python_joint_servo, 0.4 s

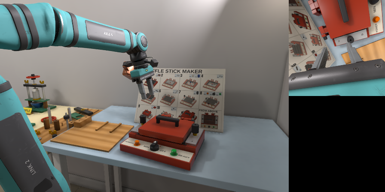R joints 24 -20 115 -11 79 -87, 424 -210 183, 2 -21 -98, -90 43 -11, 52. Camera -349 -310 368, 96 14 -24, 14 -99 -2
arm.servo_j([0.427, -0.344, 2.006, -0.186, 1.371, -1.512])
arm.gripper.move(0.052)

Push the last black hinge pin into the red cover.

arm.servo_j([0.493, -0.366, 1.956, -0.048, 1.524, -1.591])
arm.gripper.move(0.080)
